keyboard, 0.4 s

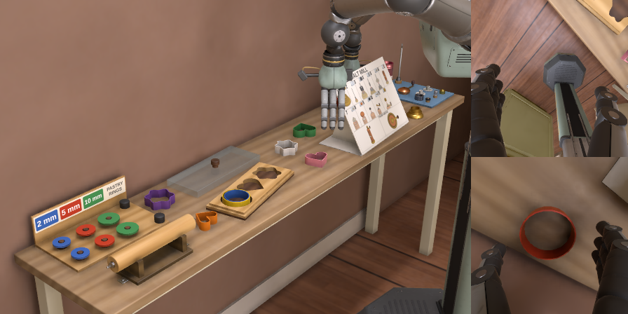R 480 996 2742, 0 100 -1, -3 -1 -100, 126, tips 0 -73 145, 23 71 147, 0 71 147, -23 71 147. L 266 717 1786, 0 100 0, 4 0 100, 126, tips 0 76 145, 23 -74 147, 0 -74 147, -23 -74 147. Base. Camera 1879, 0 43 90, 100 0 0

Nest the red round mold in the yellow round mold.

R> a3 f24 w1 q2 x27 thumb 0 13 0 index 0 -14 0 middle 0 -14 0 ring 0 -13 0
